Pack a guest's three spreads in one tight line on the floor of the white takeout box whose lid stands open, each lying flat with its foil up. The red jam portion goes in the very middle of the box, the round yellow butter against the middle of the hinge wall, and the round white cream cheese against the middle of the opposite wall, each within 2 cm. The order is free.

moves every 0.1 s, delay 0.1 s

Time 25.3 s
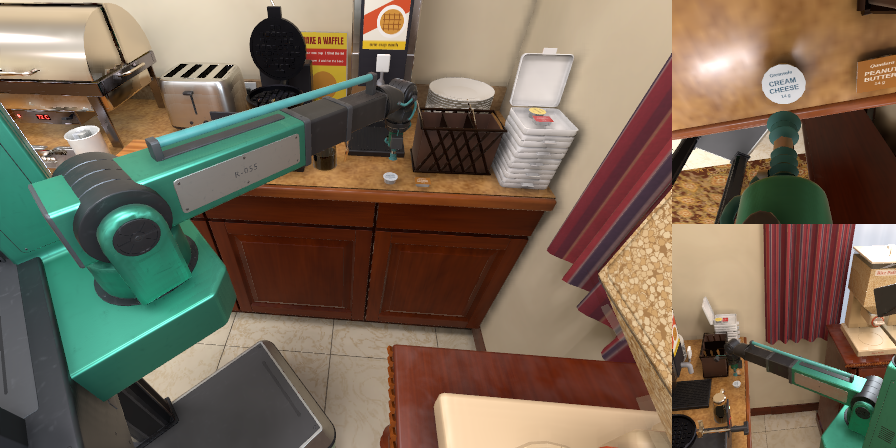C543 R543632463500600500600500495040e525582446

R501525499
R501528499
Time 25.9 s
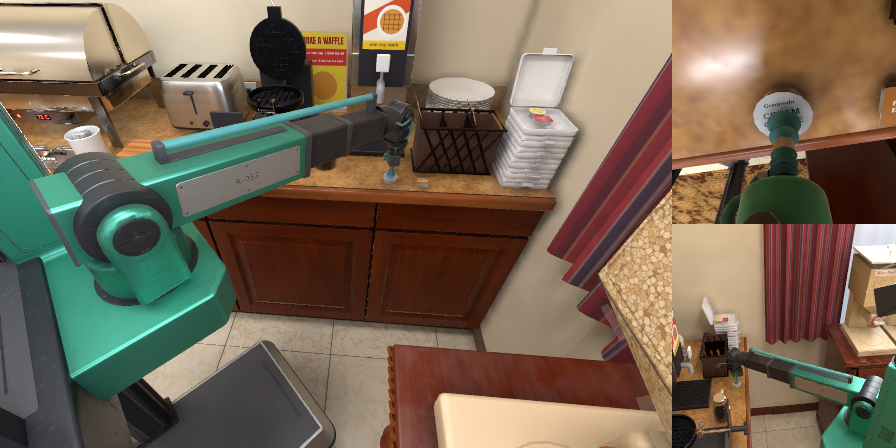C543 R543646463500600500600500495000e525594445

R500505500
hold
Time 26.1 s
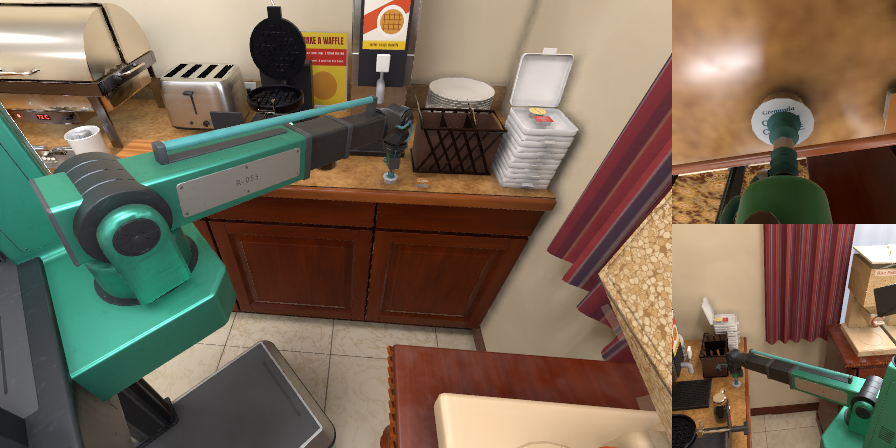C543 R543647463500600500600500495000e525595445

hold
R500490500500500501500
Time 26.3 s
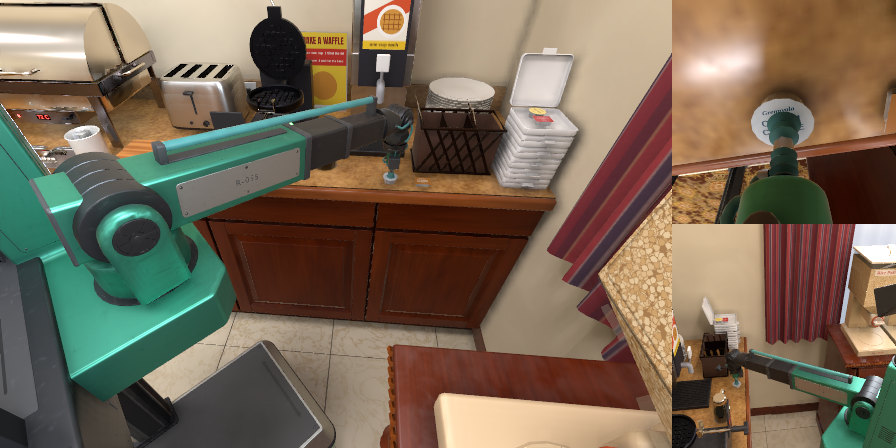C543 R543647463500600500600500495000e525595445

R500479500
R500474500
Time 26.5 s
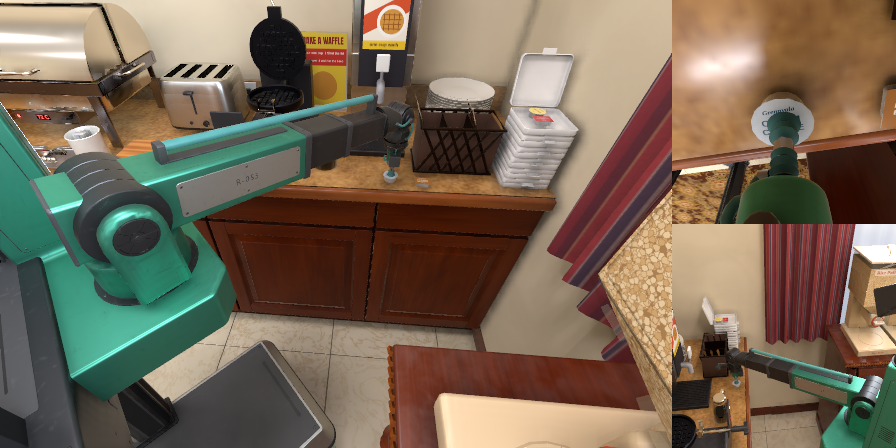C543 R543643463500600500600500495000e526591445

R500476500
R500486500
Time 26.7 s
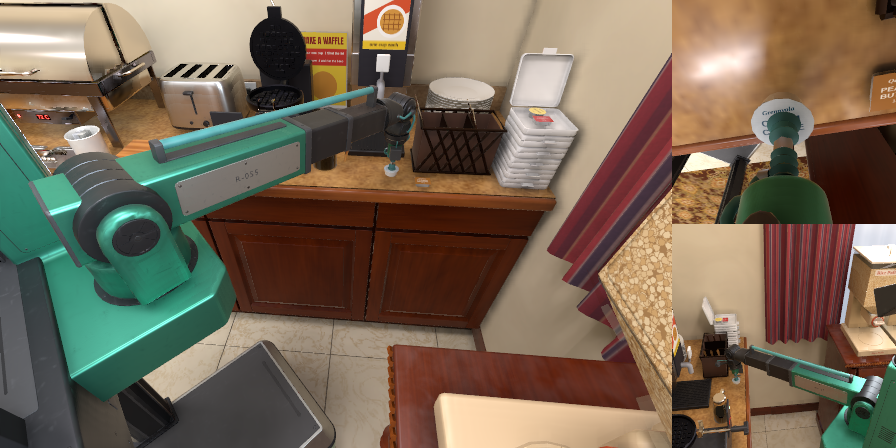C543 R543637463500600500600500495000e526587445

hold
hold
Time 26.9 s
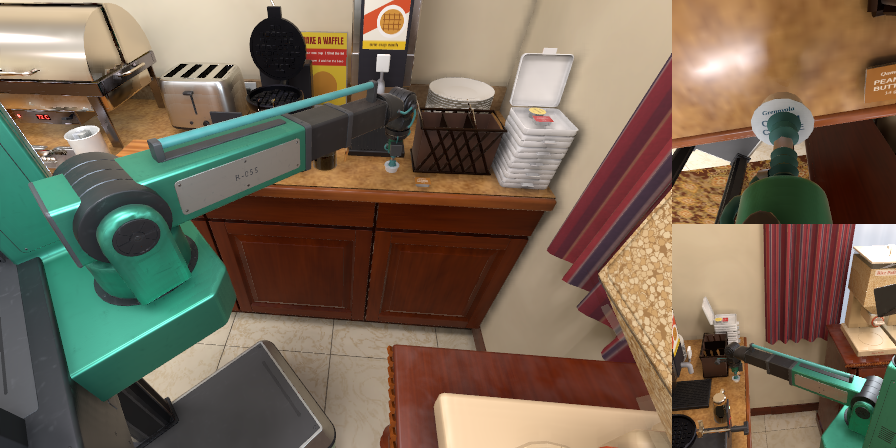C543 R543636463500600500600500495000e526586445

R504489499502500499500
R508476498503500497500
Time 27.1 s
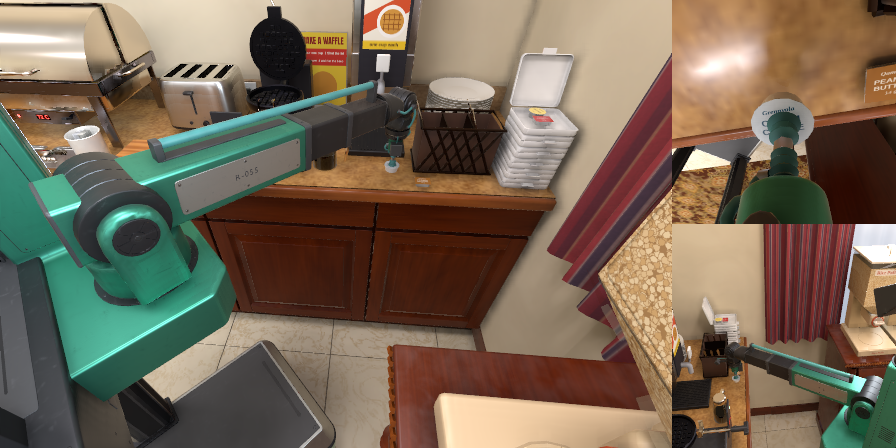C543 R544634463500600501600500495000e526584445

R512467497506500494500
R515463497510500490500
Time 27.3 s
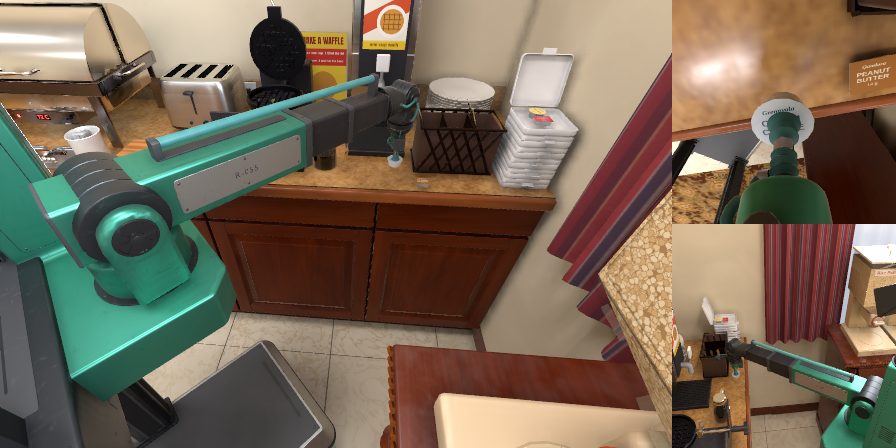C543 R546627462504600505600496494000e526578442

R518461497512500487500
R520462497512500486500
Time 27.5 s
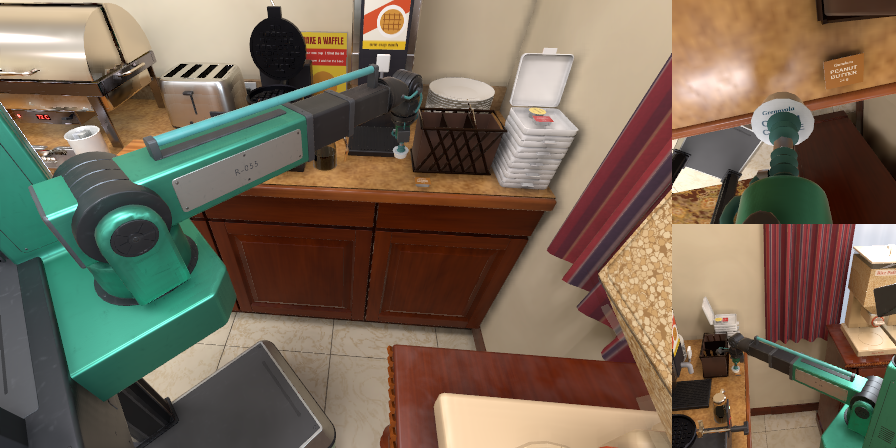C543 R550618462514598514599487494000e525572438

R522466497511500486500
R525467497511500485500
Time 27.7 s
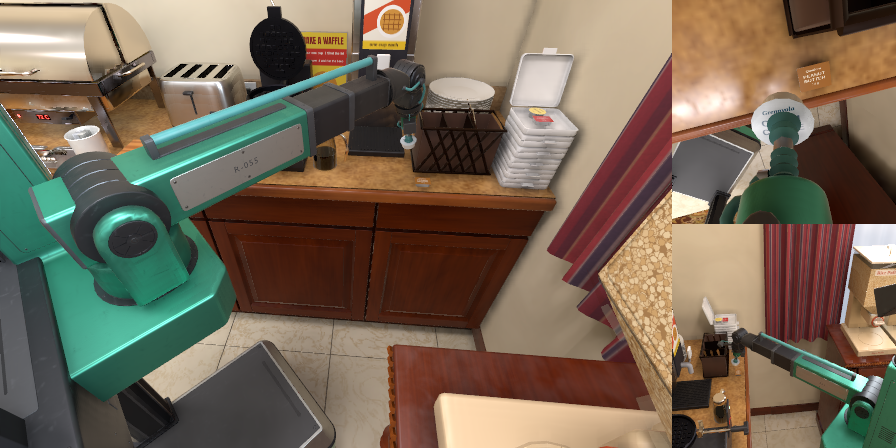C543 R556609461526593524596475492000e525566434

R528470496511500485500
R530472496511500485500
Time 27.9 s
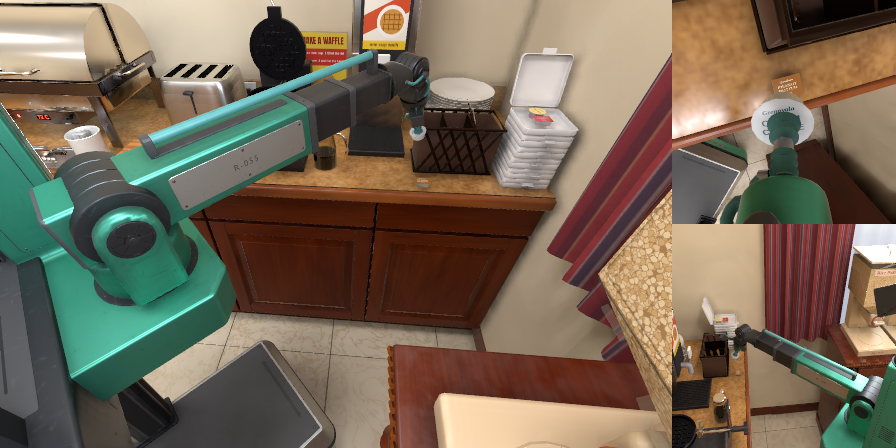C543 R561604460534589530594467490000e525563429

R532475497511501485500
R535477497510501485500
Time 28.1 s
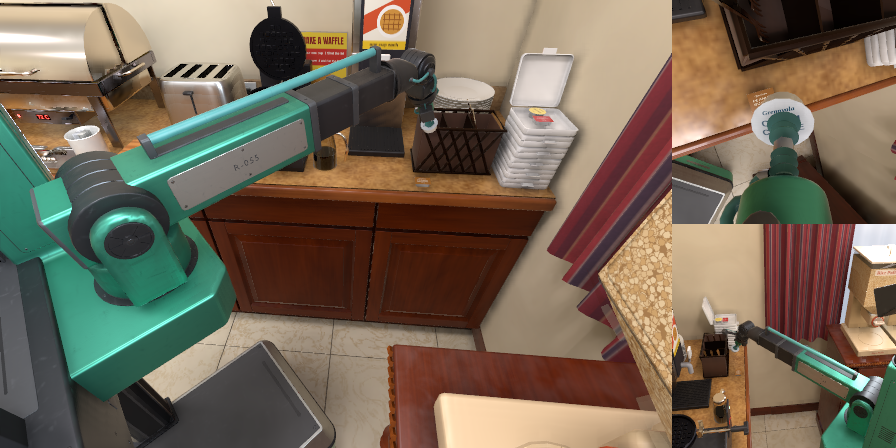C543 R568598459544582537590458486000e527561426

R541480496506501487500
R547482496503501491500
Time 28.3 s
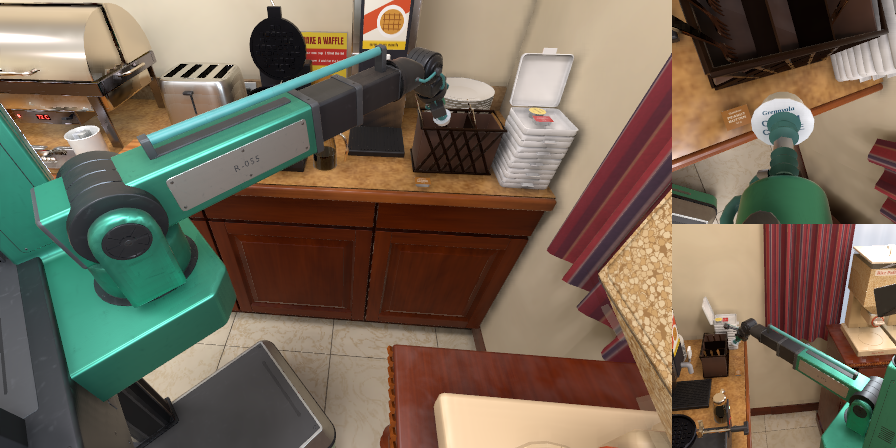C543 R576594458552575541585450483000e531560424

R551485496498501497500
R550489496494501503500
